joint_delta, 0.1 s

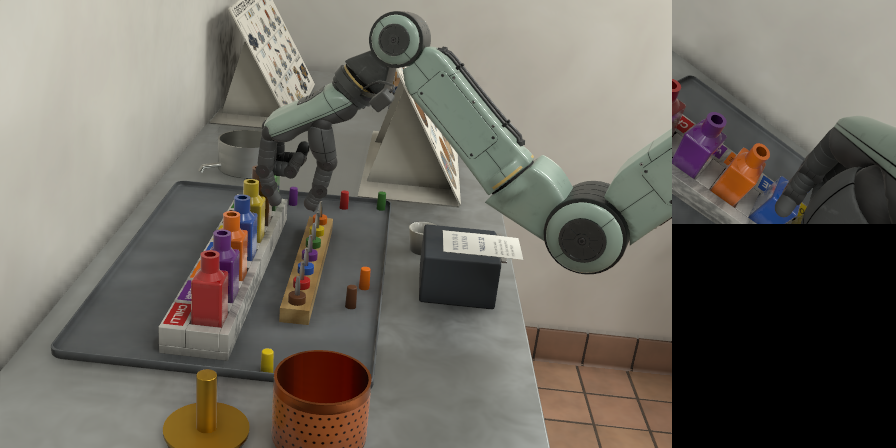R joints 20 33 98 12 -94 -14, 715 -162 149, 3 0 -100, 100 0 3, 18, tips 19 28 149, 20 78 150, 8 52 90, -13 48 80. Torso joints 679. Base. Camera 567 943 594, 7 -91 -40, -99 -10 6

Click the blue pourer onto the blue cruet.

R513478513507508487495t501505499i501493499m500500498r500500499 B500500500
